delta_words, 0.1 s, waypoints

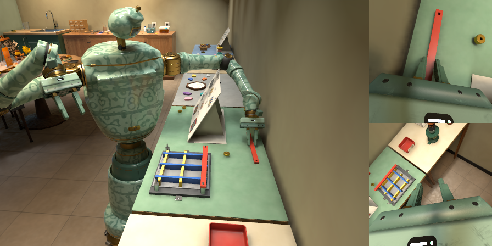R -348 318 714, 44 76 -47, -73 0 -68, 40. L 314 636 1041, -6 81 -58, -100 0 10, 19. Base. Camera 652, -1 45 89, 100 2 0

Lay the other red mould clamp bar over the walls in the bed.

R left 1 down 1 L left 6 up 17 near 7 tipaway 0 close 19 B500500500
